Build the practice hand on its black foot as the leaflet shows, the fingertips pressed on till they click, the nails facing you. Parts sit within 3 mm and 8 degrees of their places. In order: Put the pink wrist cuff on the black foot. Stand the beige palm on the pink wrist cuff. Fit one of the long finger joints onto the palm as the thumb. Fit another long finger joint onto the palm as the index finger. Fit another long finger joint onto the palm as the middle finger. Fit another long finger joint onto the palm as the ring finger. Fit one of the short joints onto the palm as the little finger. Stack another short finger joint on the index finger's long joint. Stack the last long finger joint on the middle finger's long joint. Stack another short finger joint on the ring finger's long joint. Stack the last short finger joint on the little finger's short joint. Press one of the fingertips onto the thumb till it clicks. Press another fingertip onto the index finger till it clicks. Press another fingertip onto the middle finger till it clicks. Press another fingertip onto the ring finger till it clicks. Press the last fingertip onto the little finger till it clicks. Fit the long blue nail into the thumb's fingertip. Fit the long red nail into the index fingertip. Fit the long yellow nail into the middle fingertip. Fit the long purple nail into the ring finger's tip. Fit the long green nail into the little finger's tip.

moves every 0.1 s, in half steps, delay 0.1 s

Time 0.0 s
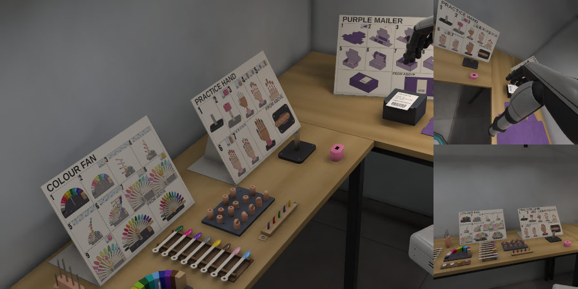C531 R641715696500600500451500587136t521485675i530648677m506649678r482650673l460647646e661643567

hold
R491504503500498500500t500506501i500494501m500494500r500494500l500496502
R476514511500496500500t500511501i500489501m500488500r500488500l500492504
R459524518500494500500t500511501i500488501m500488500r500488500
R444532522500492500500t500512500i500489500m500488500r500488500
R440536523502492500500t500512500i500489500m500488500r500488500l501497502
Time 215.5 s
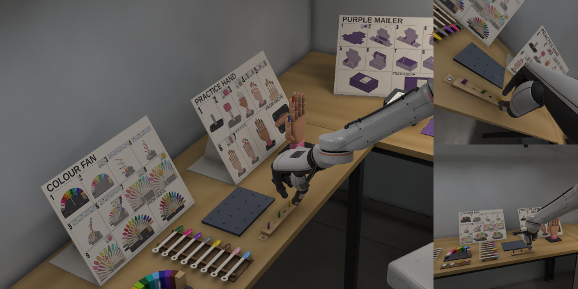C531 R538790652502598522428487568005t522547676i522586678m509562605r486557593l470555584e652680600

R500512498t500504500i501497500
R502508500t500503500i500497500
Rt500503500i500497500
Rt500503500i500497500
Rt500503500i500496500
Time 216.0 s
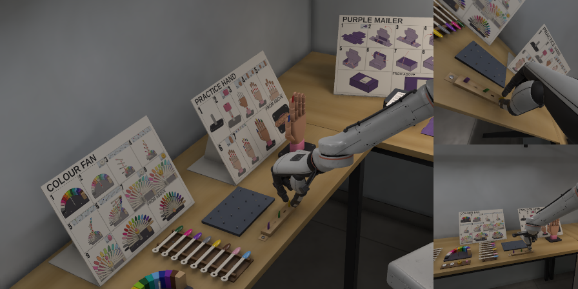C531 R538792652502598522428487568000t521553676i523582678m509562605r486557593l470555584e651680600

Rt500503500
Rt500503500i500496500
Rt500504500i500496500
R502496500t500501500i500499500
R502484500t501504498i501496498m500500498r500500498l500500499
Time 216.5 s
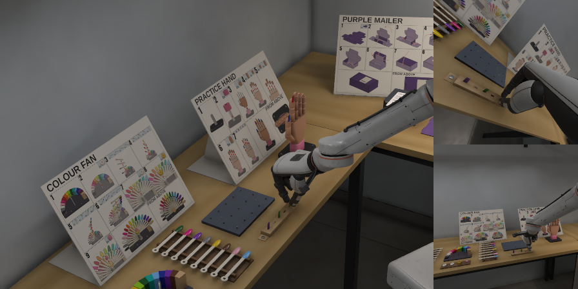C531 R538792652502598522428487568000t521556677i523578679m509562605r486557593l470555584e651680600

R502468502t501508497i501492497m500499495r500500496l501500496
R503446507t501509497i502491497r500500496l501501496
R506428517m500500495r500500496l501501496
R507414533498502500500m500500495r500500496l501501496
R511412550r500501496
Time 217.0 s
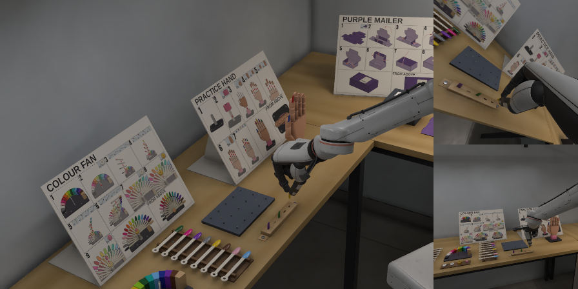C531 R539781653502598522428486568000t522557676i524577678m509561600r486557589l470556580e657680599

R513416563m500500496r500501496l500501497
R514420571500502500500m500500496r500501496l500501497
R515426577500502502500
R516430581500502502500m500501496r499501496l500501497
R517436586
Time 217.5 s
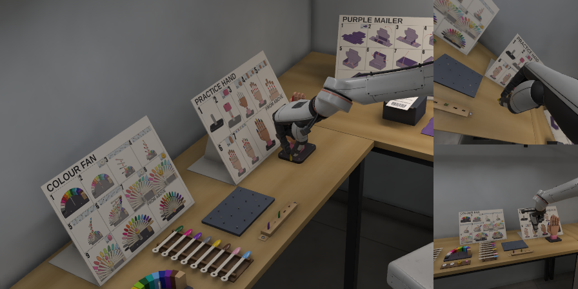C531 R542759670502598520429487569000t522557676i524577678m509562593r486558583l470558575e660680597

R517442588
R517446590502502500500m500502498r500502499l500501499
R517448591502504502500
R518452594
R520456596
